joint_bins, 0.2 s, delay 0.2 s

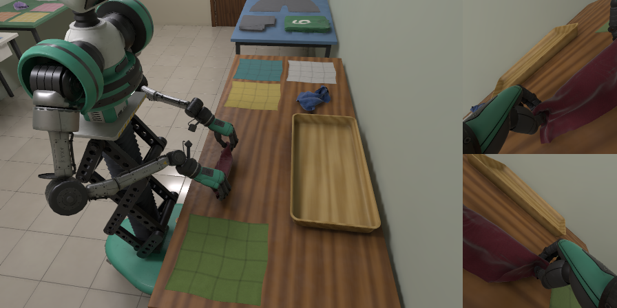R joints 0 37 -44 113 -13 -55 58, 388 -119 828, 16 2 -99, 98 8 16, 0, tips 17 46 121, 21 61 126, 4 59 124, -13 55 122, -27 56 110. L joints -19 13 -20 115 -14 -50 26, 377 127 830, 15 0 -99, -99 7 -15, 0, tips 17 -45 122, 21 -61 126, 4 -59 125, -13 -53 122, -28 -56 109. Torso joints 380. Base. Camera 575 -858 1680, -14 74 -66, 99 15 -3

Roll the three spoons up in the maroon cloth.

128 128 128 129 128 127 128 0 128 128 128 128 128 128 128 128 128 128 128 128 128 128 128 129 128 128 129 130 126 127 0 128 128 128 128 128 128 128 128 128 128 128 128 128 128 128 128 128 128 128
